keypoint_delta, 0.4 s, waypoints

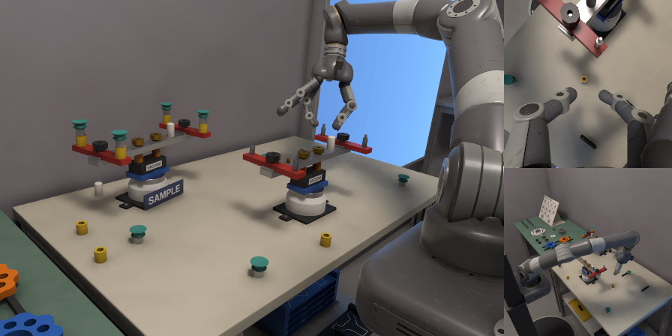R 218 262 1122, -8 94 -32, -99 -5 9, 37, tips 0 -31 176, 30 124 157, 0 29 178, -30 125 157. Base. Camera 428, 2 34 94, 100 -6 0

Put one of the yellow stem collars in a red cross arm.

R490607491524499511517499481t500500500i500499500m500500500r500499500 B500500500
